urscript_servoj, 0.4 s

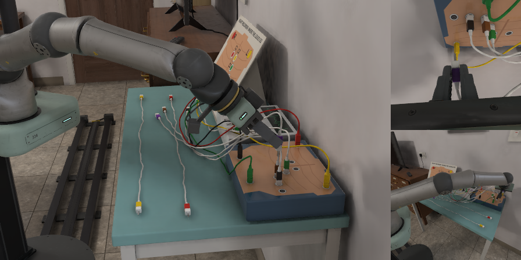R joints 25 66 37 42 -1 44 -53, 872 -76 170, 61 37 -70, -56 83 -6, 11. Torso joints 444. Base. Camera 1130 -918 567, -42 82 -39, 89 45 -3
servoj([0.4353, 1.1542, 0.6491, 0.7245, -0.0232, 0.7625, -0.9256])
rq_move(229)
set_torso([0.444])
set_base([0.000, 0.000, 0.0000])

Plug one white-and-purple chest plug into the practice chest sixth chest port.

servoj([0.4530, 1.2509, 0.6825, 0.7581, 0.0132, 0.6245, -0.9474])
rq_move(255)
set_base([0.000, 0.000, -0.0001])
